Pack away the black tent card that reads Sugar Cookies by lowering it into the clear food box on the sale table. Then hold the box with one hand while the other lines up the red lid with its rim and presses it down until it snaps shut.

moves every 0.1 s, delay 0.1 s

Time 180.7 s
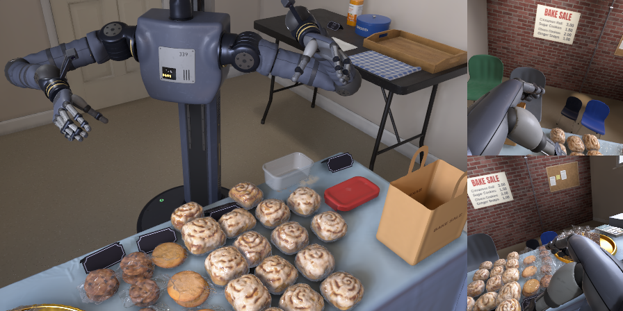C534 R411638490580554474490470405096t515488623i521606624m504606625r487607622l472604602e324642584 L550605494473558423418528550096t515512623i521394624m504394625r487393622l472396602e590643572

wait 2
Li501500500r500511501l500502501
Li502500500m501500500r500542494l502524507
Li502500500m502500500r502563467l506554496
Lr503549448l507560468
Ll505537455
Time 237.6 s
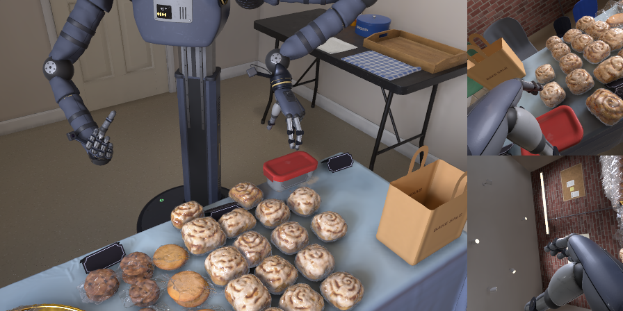C534 R412648510550414494487500401091t515494624i521600626m504600625r488601622l472599605e358639581 L535666525484598489448501585096t510516621i522387621m504385624r490457556l478458551e592573571

hold
hold
hold
hold
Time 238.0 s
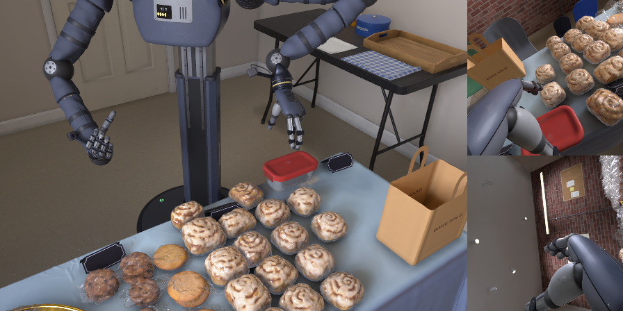C534 R412648510550414494487500401091t515494624i521600626m504600625r488601622l472599605e358639581 L535666525484598488448501585096t510516621i522387621m504385624r490457556l478458551e592573572

hold
hold
hold
hold
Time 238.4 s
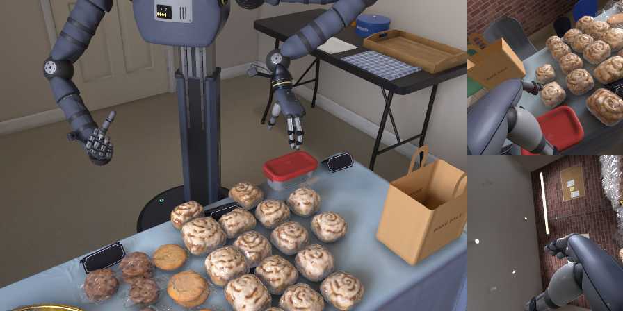C534 R412648510550414494487500401091t515494624i521600626m504600625r488601622l472599605e358638581 L535666525484598488448501585096t510516621i522387621m504385624r490457556l478458551e592573572

done
